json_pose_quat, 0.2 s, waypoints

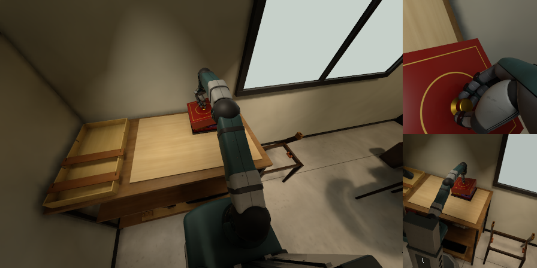R 756 -24 158, -27 -27 -92, 87 35 -36, 16, tips 15 30 124, 25 60 126, 6 60 125. Base. Camera 17 156 731, 64 -14 -75, -22 -98 0
{"arm": {"position": [0.756, -0.024, 0.158], "rotation": [0.038, -0.538, -0.820, 0.192], "gripper": 0.016, "thumb": [0.015, 0.030, 0.124], "index": [0.025, 0.060, 0.126], "middle": [0.006, 0.060, 0.125]}, "base": [0.000, 0.000, 0.000]}

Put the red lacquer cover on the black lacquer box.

{"arm": {"position": [0.755, -0.025, 0.145], "rotation": [0.035, -0.543, -0.819, 0.185], "gripper": 0.002, "thumb": [0.017, 0.044, 0.119], "index": [0.023, 0.051, 0.123], "middle": [0.005, 0.054, 0.123]}}
